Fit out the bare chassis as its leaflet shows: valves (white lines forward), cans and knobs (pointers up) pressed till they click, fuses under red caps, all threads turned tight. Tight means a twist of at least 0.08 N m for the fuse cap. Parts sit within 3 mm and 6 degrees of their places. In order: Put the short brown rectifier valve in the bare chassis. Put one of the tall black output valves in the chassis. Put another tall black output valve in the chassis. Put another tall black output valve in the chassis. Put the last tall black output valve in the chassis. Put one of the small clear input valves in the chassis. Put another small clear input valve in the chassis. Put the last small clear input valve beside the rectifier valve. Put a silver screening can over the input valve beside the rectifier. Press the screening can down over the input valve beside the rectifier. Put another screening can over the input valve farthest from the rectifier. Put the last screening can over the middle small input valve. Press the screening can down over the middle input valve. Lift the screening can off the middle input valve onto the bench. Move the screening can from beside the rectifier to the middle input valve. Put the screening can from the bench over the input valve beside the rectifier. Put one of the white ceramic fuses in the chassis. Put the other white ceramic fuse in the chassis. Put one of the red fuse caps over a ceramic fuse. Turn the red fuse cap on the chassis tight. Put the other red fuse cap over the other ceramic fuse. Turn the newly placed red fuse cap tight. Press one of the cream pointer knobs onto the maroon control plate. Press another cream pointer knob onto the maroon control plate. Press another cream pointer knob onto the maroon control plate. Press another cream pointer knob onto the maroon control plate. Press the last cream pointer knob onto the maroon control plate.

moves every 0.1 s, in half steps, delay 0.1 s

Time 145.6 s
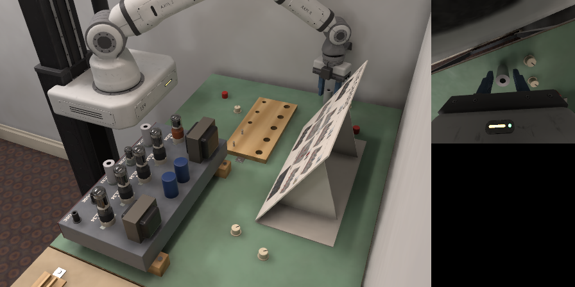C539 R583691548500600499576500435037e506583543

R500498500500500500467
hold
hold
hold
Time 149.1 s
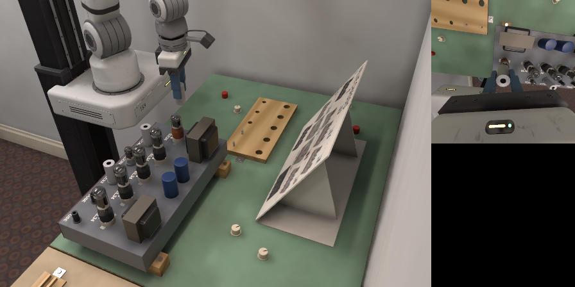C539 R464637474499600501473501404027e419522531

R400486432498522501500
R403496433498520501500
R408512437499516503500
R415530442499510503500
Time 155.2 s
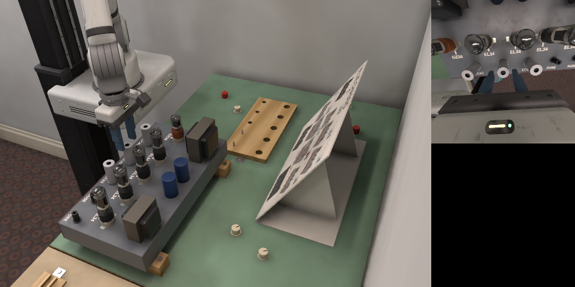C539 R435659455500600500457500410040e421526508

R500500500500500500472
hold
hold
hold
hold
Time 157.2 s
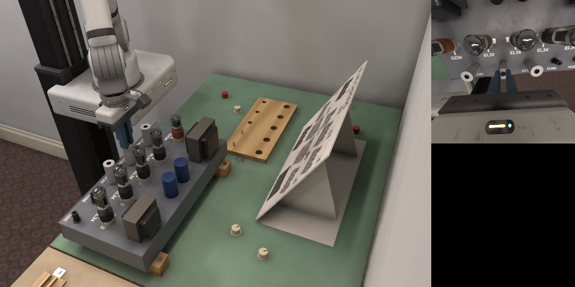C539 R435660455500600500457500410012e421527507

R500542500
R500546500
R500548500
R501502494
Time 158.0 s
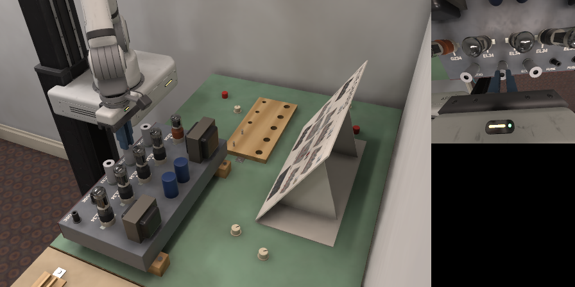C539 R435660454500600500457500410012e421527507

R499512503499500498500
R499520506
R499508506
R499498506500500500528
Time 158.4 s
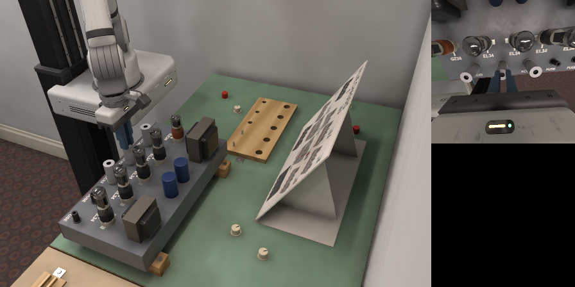C539 R435660454501600499457500410012e421527507

R499494506500500500500
hold
hold
hold
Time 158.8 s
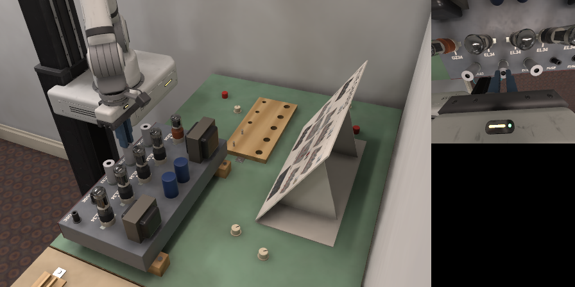C539 R435659455501600499457500410012e421526508

hold
hold
hold
hold
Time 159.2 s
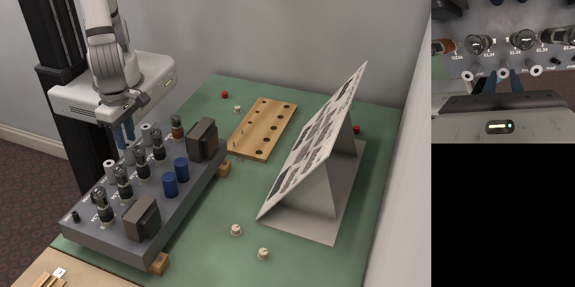C539 R435659455501600499457500410037e421526508

hold
R500502500
R500510500
R500518500
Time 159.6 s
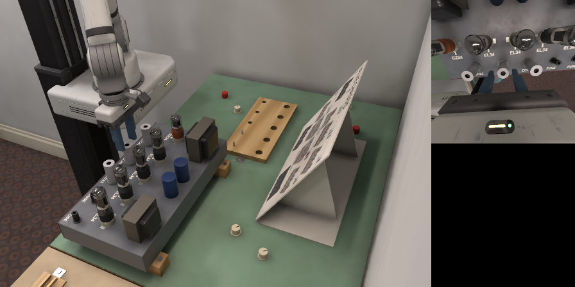C539 R435660455501600499457500410040e421527508

R500530500
R500536500
R500530500
R500518500
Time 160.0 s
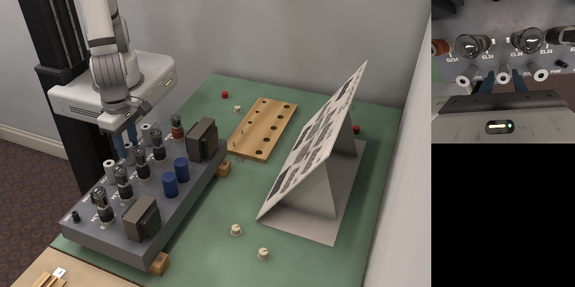C539 R435666455501600500457500410040e422529502

R500508500
hold
hold
R500500500500500500460
hold
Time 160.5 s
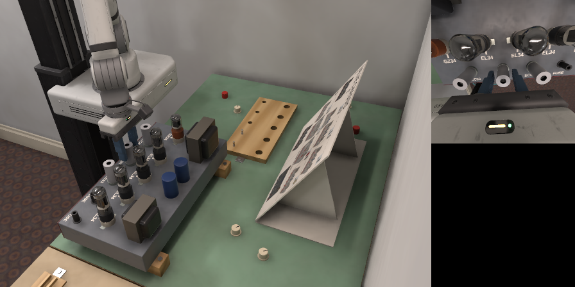C539 R435667455501600499457500410040e423529501

hold
hold
hold
hold
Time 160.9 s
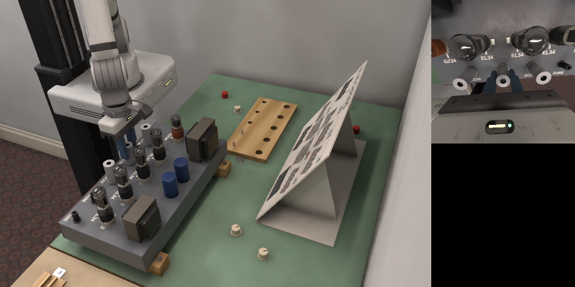C539 R435667455501600499457500410027e423529501

hold
hold
R500498500
hold
R500498500
R500498500
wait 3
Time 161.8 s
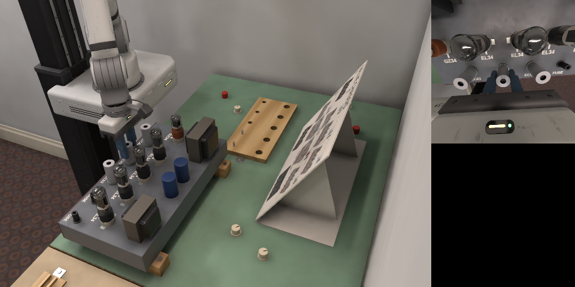C539 R435667455501600499457500410027e422529501

R500492500
R500486500
R500482500
R500482500
R500488500
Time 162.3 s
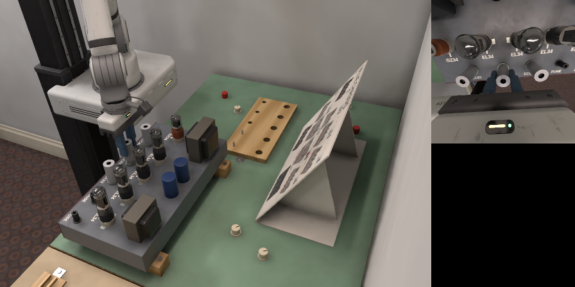C539 R435664455501600499457500410027e422528504

hold
hold
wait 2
R500502500
R500508500
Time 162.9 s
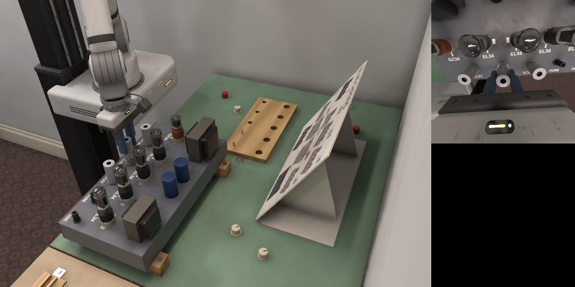C539 R435663455501600499457500410027e422528505

R500516500
R500522500
R500522500
R500516500
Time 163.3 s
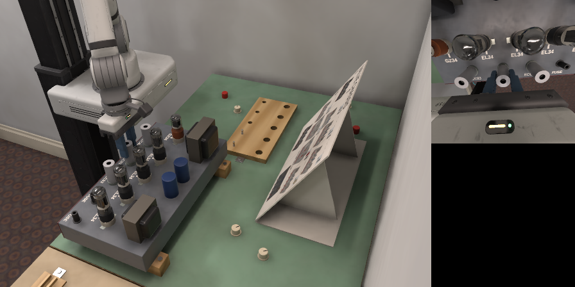C539 R435667455501600499457500410027e423529501

R500512500
R500518500
R500524500
R500528500
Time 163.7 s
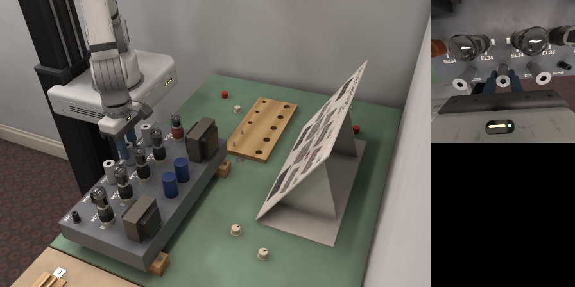C539 R435667455501600500457500410027e423529500

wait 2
R500528500
hold
R500526500
R500516500
R500506500
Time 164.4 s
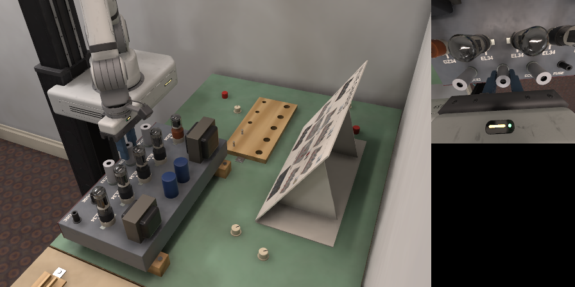C539 R435668455501600499457500410027e423529500

R500500500
R500496500
hold
hold
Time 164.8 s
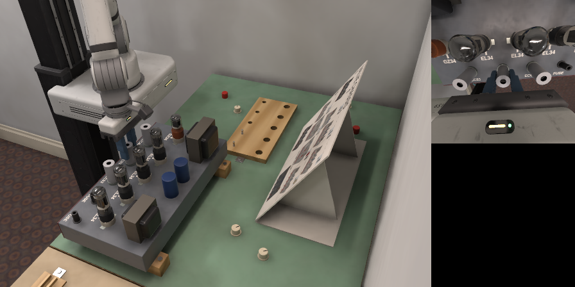C539 R435667455501600499457500410027e423529501

hold
R500502500
R500504500500500500513
R500504500
hold
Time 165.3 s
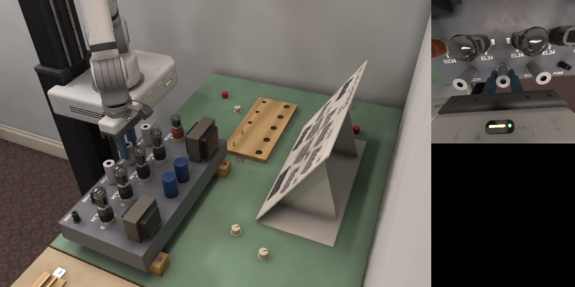C539 R435668455501600499457500410027e423529500

hold
hold
hold
R500498500
R500490500
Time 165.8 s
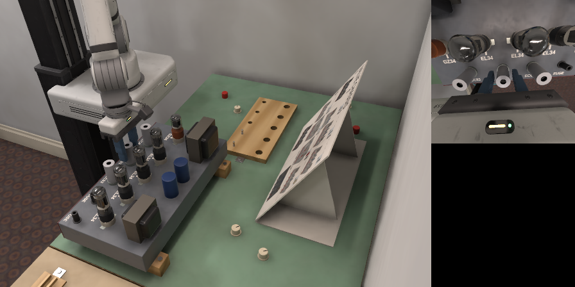C539 R435668455501600499457500410040e423529500

R500480500
R498468501
R498462501
R498468501
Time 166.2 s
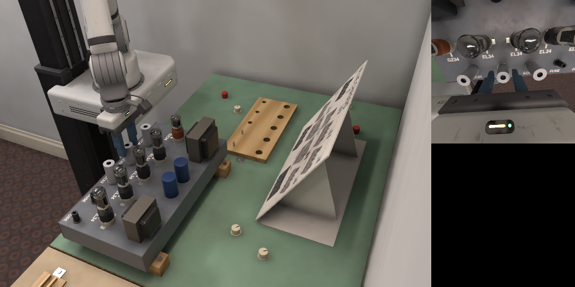C539 R435662455501600499457500410040e421527506

R500480500
hold
R500498500
hold
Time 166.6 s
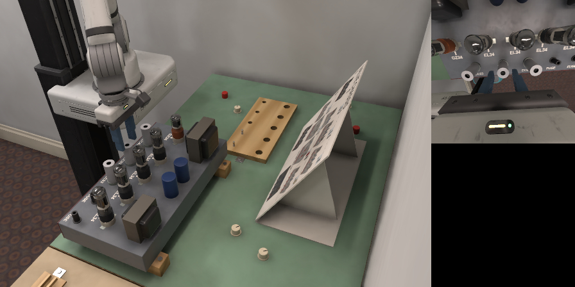C539 R435659455501600499457500410040e421526508

R500500500500500500472
hold
hold
hold
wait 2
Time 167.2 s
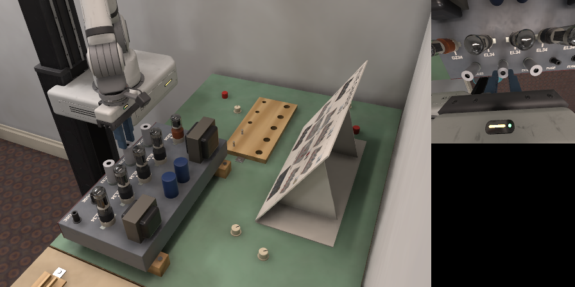C539 R435659455501600499457500410013e421526508

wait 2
R500502500
R500504500
R500508500
R500510500
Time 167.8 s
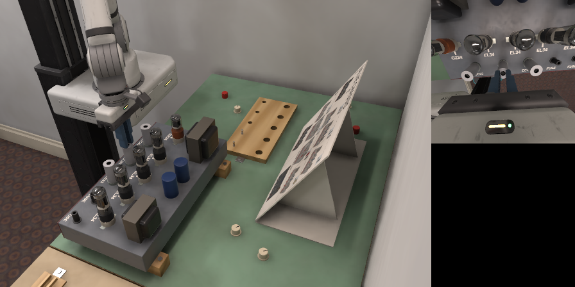C539 R435660455501600499457500410012e421527508

R500508500
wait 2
R500514500
R500518500
R500524500
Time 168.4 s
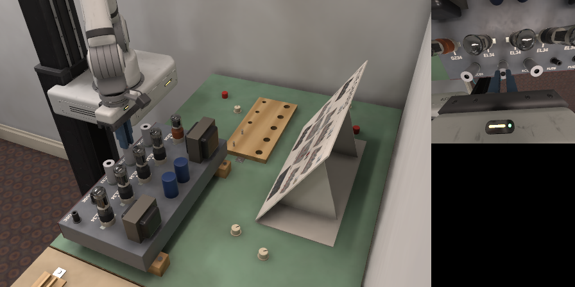C539 R435660455501600499457500410012e421527507

R500530500
R500534500
R500540500
R500544500
R500550500
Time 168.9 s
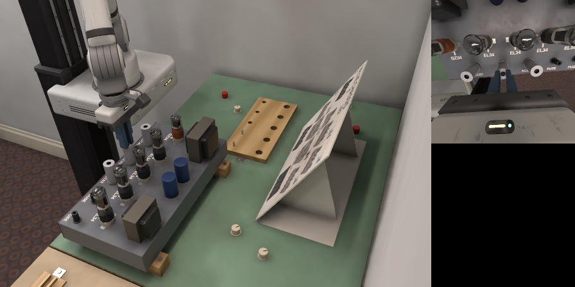C539 R435660455501600499457499410012e421527507

R501502494
hold
hold
hold
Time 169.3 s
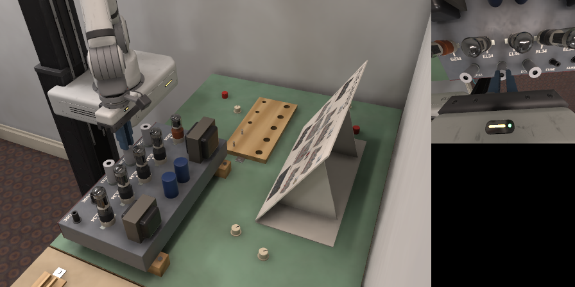C539 R435660454501600500457500410012e421527507

hold
R500512504
R498518508
R498508508503500501500
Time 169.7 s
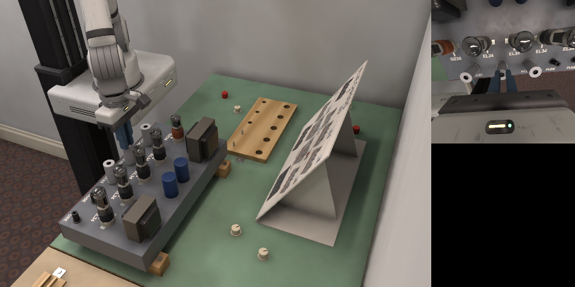C539 R435660454501600499457499410012e421527507

R497496507503500501528
R499494506
hold
hold
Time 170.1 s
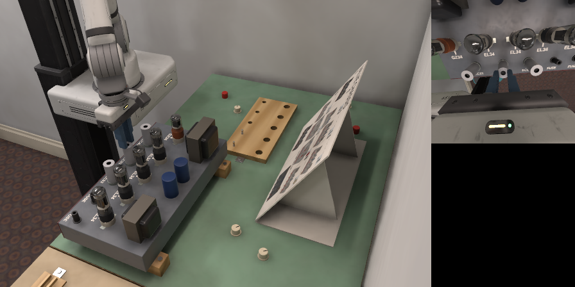C539 R435659455500600500457500410027e421526508

hold
hold
R500500500
R500508500
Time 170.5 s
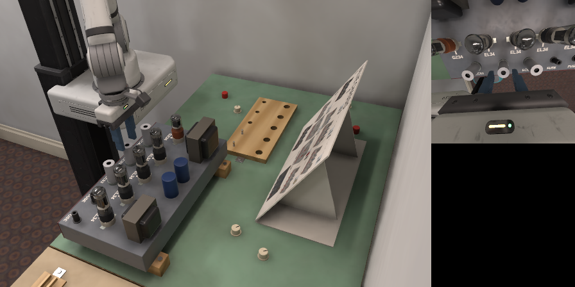C539 R435659455500600500457500410040e421526508

R500520500
R500530500
R500536500
R500530500
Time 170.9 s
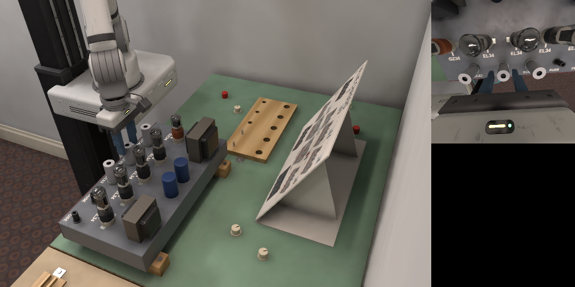C539 R435665455500600500457500410040e422528503

R500518500
R500508500
hold
hold
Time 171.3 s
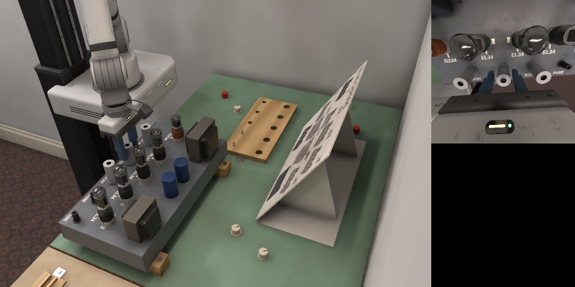C539 R435667455500600500457500410040e423529501

R500500500500500500460
hold
hold
hold
R500500500
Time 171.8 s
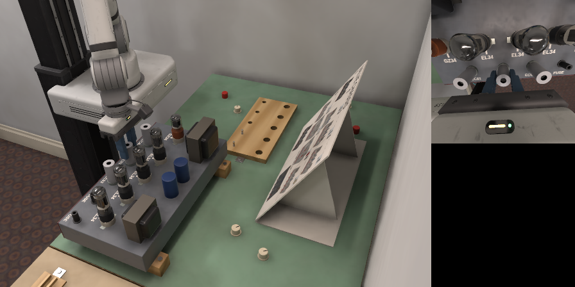C539 R435667455500600500457500410027e423529501

hold
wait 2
R500498500
hold
R500498500
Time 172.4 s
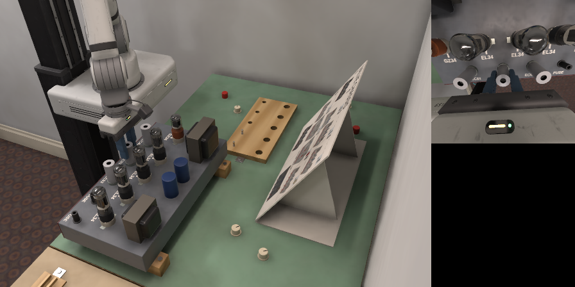C539 R435667455500600500457500410027e422529501

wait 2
R500492500
R500486500
R500482500
R500482500
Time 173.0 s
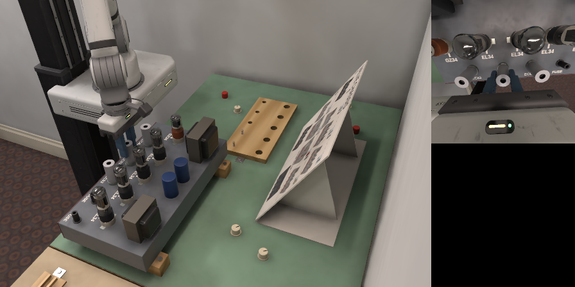C539 R435665455500600500457500410027e422528503

R500488500
hold
hold
hold
R500498500
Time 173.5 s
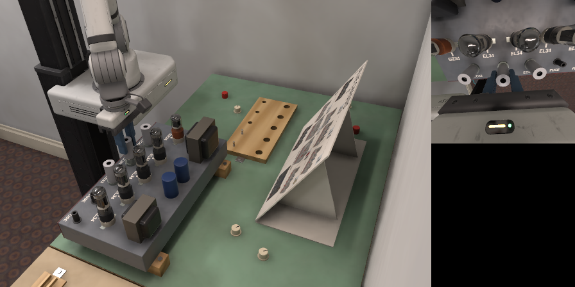C539 R435663455500600500457500410027e422528505

hold
hold
hold
R500504500
R500508500
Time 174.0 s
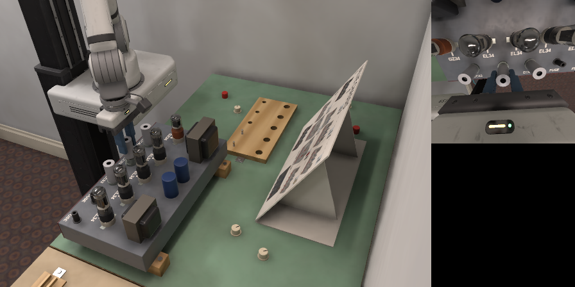C539 R435663455500600500457500410027e422528505

R501516502
R499522503
R498520501
R500516500
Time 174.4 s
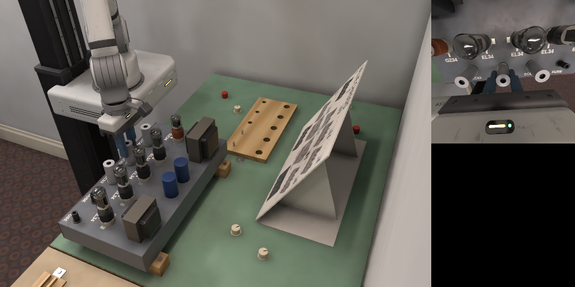C539 R435667455501600499457500410027e422529501

R500514500
R500516500
R500522500
R501528502
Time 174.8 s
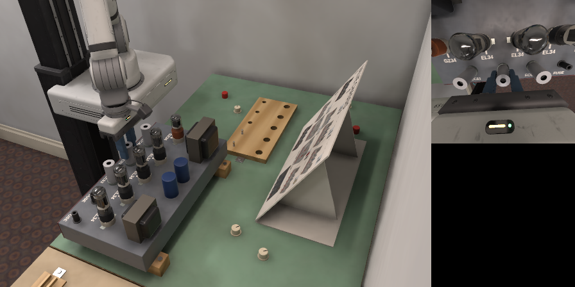C539 R435667455501600500457500410027e423529500

hold
hold
hold
R501516502
R501506502
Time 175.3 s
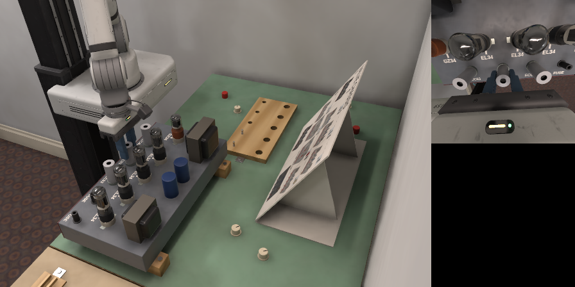C539 R435668455501600499457500410027e423529500

R501502502
R501498502
hold
hold
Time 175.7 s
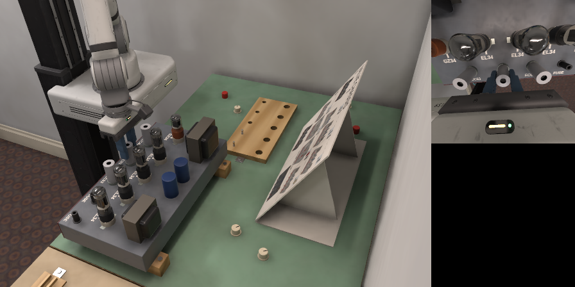C539 R435667455500600500457500410027e423529501

R500498500
hold
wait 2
R500502500
R500504500500500500513
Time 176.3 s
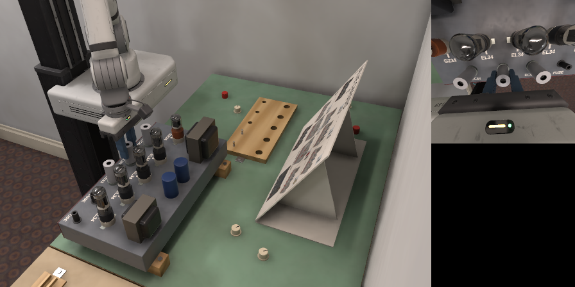C539 R435667455500600500457500410027e423529501

hold
hold
hold
hold
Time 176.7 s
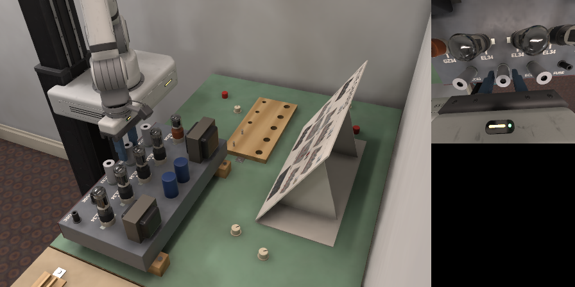C539 R435668455500600500457500410040e423529500

hold
R500498500
R500490500
R500480500
R500468500
R500462500
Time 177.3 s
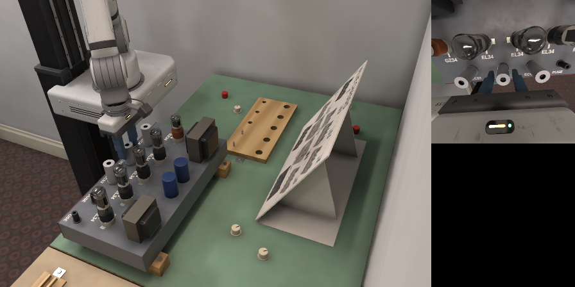C539 R435665455500600500457500410040e422528504

R498468501
R500480500
R500492500
hold
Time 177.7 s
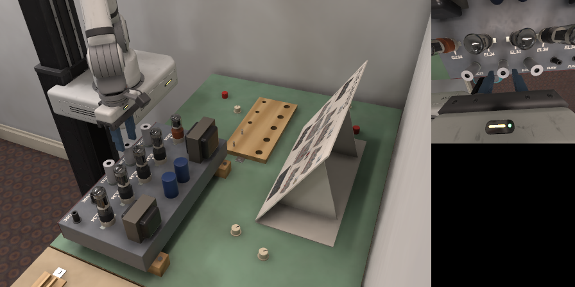C539 R435659455500600500457500410040e421526509

hold
R500500500500500500472
hold
hold
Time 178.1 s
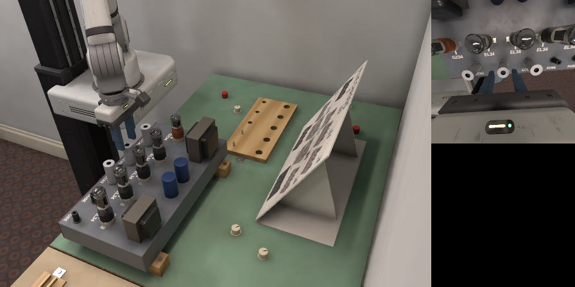C539 R435659455500600500457500410029e421526509

hold
hold
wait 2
R500502500
R500506500
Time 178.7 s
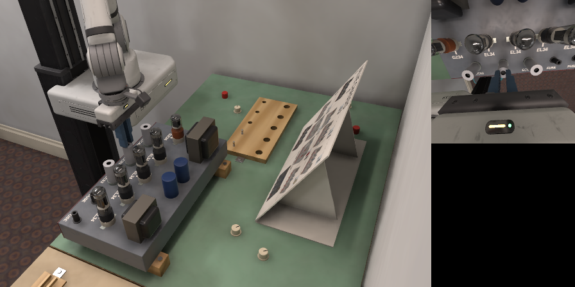C539 R435659455500600500457500410012e421526508

R500510500
R500510500
hold
hold
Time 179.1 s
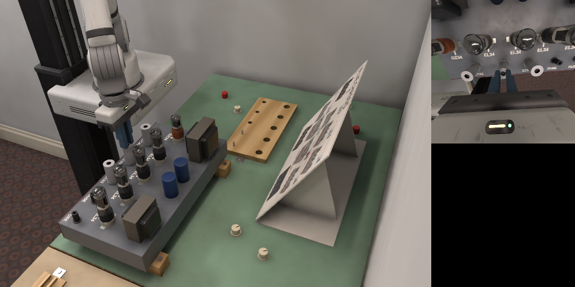C539 R435660455500600500457500410012e421527507

R500512500
R500518500
R500524500
R500528500
R500534500
